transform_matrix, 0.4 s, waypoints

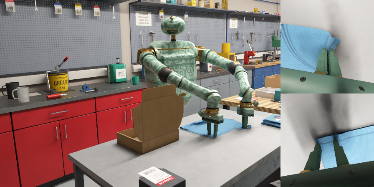R 549 -103 18, 0 0 -100, -98 -20 0, 28. L 556 158 14, 1 -1 -100, 94 -33 1, 4. Base. Camera 1544 -1094 525, -86 47 -19, 48 88 -4
right matrix: 0.199 -0.980 -0.004 0.549 -0.980 -0.199 0.005 -0.103 -0.005 0.003 -1.000 0.018; gripper: 0.028
left matrix: 0.327 0.945 0.007 0.556 0.945 -0.327 -0.014 0.158 -0.011 0.011 -1.000 0.014; gripper: 0.004
base: 0.000 0.000 0.000

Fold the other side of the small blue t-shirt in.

right matrix: 0.199 -0.980 -0.005 0.519 -0.980 -0.199 0.004 -0.078 -0.005 0.004 -1.000 0.051; gripper: 0.025
left matrix: 0.328 0.945 0.003 0.555 0.945 -0.327 -0.013 0.158 -0.011 0.007 -1.000 0.011; gripper: 0.000
